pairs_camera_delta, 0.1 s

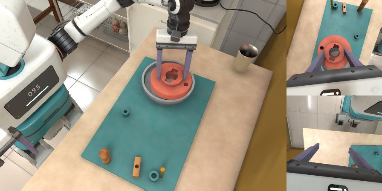R -345 203 600, 0 54 84, 55 -70 45, 128. L 104 -76 825, -2 75 67, -100 -5 3, 82. Camera 1837, 0 -54 -84

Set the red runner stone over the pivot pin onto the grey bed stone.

R: position x=-1 y=+0 z=+0 rotation rx=+0.0 ry=+0.1 rz=+0.0 | L: position x=+2 y=-52 z=+8 rotation rx=-0.1 ry=+0.0 rz=+0.0 grip=-10
